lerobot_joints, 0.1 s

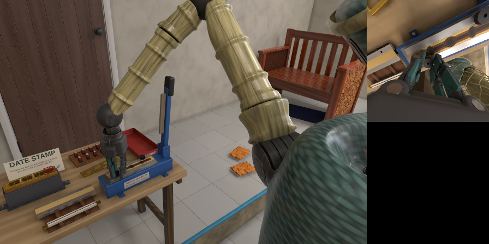R joints 167 42 -19 122 -55 -42 -62, 520 -532 95, -1 -1 -100, -97 24 1, 22. Torso joints 583. Base. Camera 415 259 695, -16 -87 -46, -98 18 0
{"j1.pos": 166.8, "j2.pos": 41.8, "j3.pos": -18.9, "j4.pos": 122.4, "j5.pos": -55.1, "j6.pos": -42.2, "j7.pos": -62.1, "grip.pos": 19, "t1.pos": 582.9, "forward.pos": 0.0, "left.pos": 0.0, "turn_left.pos": 0.0}

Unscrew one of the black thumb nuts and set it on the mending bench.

{"j1.pos": 164.9, "j2.pos": 39.3, "j3.pos": -19.4, "j4.pos": 122.3, "j5.pos": -51.9, "j6.pos": -39.5, "j7.pos": -53.4, "grip.pos": 29, "t1.pos": 583.0, "forward.pos": 0.0, "left.pos": 0.0, "turn_left.pos": 0.0}
